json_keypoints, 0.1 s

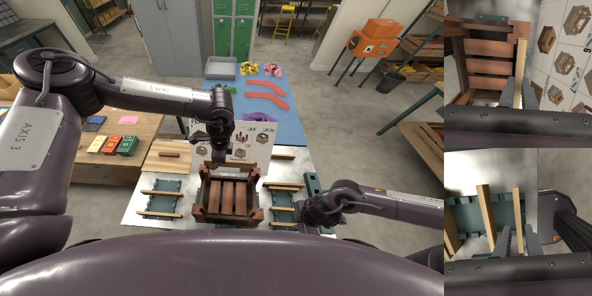R 221 -297 101, 0 0 -100, -100 6 0, 22. L 429 4 235, 0 0 -100, 100 -8 0, 11. Base. Head 0 55. Camera 128 -4 763, 57 0 -82, 0 -100 0
{"right": {"points": [221.3, -296.6, 220.6, 241.6, -297.9, 100.5, 199.8, -295.4, 100.7]}, "left": {"points": [429.1, 4.6, 355.2, 444.2, 3.0, 235.1, 413.3, 5.4, 235.2]}, "base": [0.0, 0.0, 0.000], "head": [-0.001, 0.961]}

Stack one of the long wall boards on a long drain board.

{"right": {"points": [220.6, -295.7, 221.0, 241.0, -297.0, 100.9, 199.2, -294.5, 101.1]}, "left": {"points": [428.1, -1.9, 344.5, 437.9, -3.7, 224.5, 418.0, -2.1, 224.5]}, "base": [0.1, 0.1, 0.000], "head": [0.001, 0.961]}
